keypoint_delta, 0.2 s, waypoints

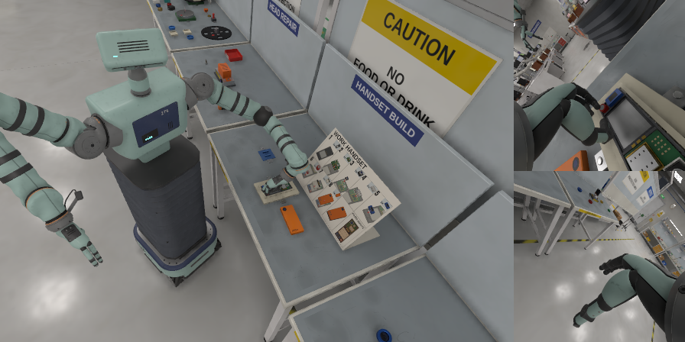R -434 833 378, 0 100 0, 74 0 -68, 81, tips 13 -10 103, 18 89 104, 3 90 105. L 144 1014 761, -1 100 0, 92 0 39, 13, tips 14 -22 90, 14 -58 94, 5 -36 62. Base. Camera 1041, 6 75 66, 100 -8 0

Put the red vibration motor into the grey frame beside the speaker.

R499500500501500500501500500 L499497500505501503497501499t500500500i500501499
